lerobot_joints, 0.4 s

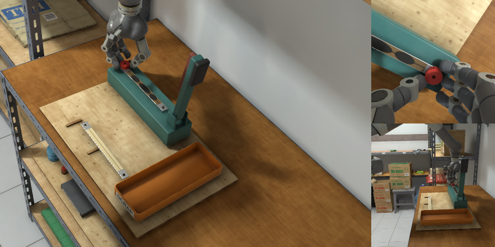R joints 11 54 -2 81 -11 52 -114, 687 -141 104, 0 0 -100, 7 100 0, 23, tips 0 -23 176, 30 19 177, 0 23 178, -30 17 176. Torso joints 872. Base. Camera -392 -663 1086, 67 19 -72, 38 -92 11
{"j1.pos": 11.3, "j2.pos": 54.3, "j3.pos": -2.1, "j4.pos": 80.9, "j5.pos": -11.5, "j6.pos": 52.3, "j7.pos": -113.9, "grip.pos": 15, "thumb_x.pos": 0.0, "thumb_y.pos": -23.1, "thumb_z.pos": 175.7, "index_x.pos": 30.3, "index_y.pos": 19.0, "index_z.pos": 177.1, "middle_x.pos": 0.0, "middle_y.pos": 23.5, "middle_z.pos": 178.4, "ring_x.pos": -30.3, "ring_y.pos": 16.6, "ring_z.pos": 176.5, "t1.pos": 872.3, "forward.pos": 0.0, "left.pos": 0.0, "turn_left.pos": 0.0}

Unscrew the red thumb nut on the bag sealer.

{"j1.pos": 5.6, "j2.pos": 54.6, "j3.pos": -11.8, "j4.pos": 81.6, "j5.pos": -0.4, "j6.pos": 52.8, "j7.pos": -77.6, "grip.pos": 23, "thumb_x.pos": 0.0, "thumb_y.pos": -30.1, "thumb_z.pos": 175.7, "index_x.pos": 30.3, "index_y.pos": 26.8, "index_z.pos": 178.3, "middle_x.pos": 0.0, "middle_y.pos": 27.6, "middle_z.pos": 178.4, "ring_x.pos": -30.3, "ring_y.pos": 26.6, "ring_z.pos": 177.8, "t1.pos": 872.3, "forward.pos": -0.1, "left.pos": 0.0, "turn_left.pos": 0.0}
